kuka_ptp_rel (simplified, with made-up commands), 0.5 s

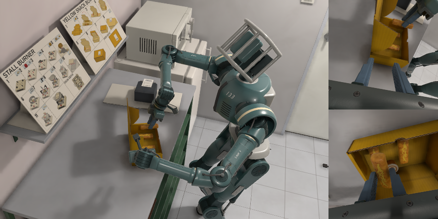R joints 96 26 -99 109 -107 80 -95, 471 -57 122, 35 0 -94, 0 100 0, 27. L joints 71 45 -61 73 -61 82 -66, 546 182 176, -3 -77 -64, -100 1 3, 40. Torso joints 402. Base. Camera 666 1218 1308, -16 -75 -64, -99 16 5

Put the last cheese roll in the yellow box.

R: PTP_REL {A1 -6.06, A2 -15.98, A3 -2.14, A4 -15.92, A5 -3.75, A6 -2.84, A7 2.39}
R: GRIP(25.0)
